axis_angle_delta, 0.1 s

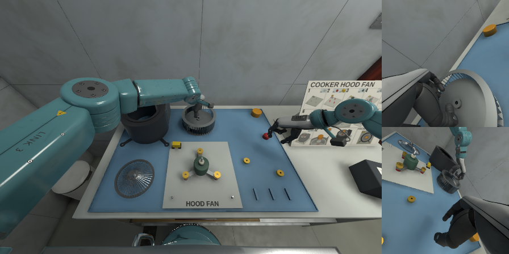R 471 -358 903, 0 0 -100, 63 78 0, 19, tips 15 23 124, 16 71 125, 6 43 74. L 648 -40 885, 0 0 -100, -96 29 0, 21, tips 17 -22 106, 17 -72 108, 6 -44 74. Base. Head 0 49. Camera 157 0 1332, 66 0 -75, 0 -100 0

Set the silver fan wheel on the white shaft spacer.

right position: 0.0 0.0 0.0; gripper: 1.9; thumb: -0.1 0.0 0.0; index: 0.0 0.1 0.0; middle: 0.0 0.0 0.0
left position: 0.0 0.0 -0.5; gripper: 2.1; thumb: 0.0 0.0 0.0; index: 0.0 0.0 0.0; middle: 0.0 0.0 0.0
base: 0.0 0.0 0.0
head: -0.2 0.1
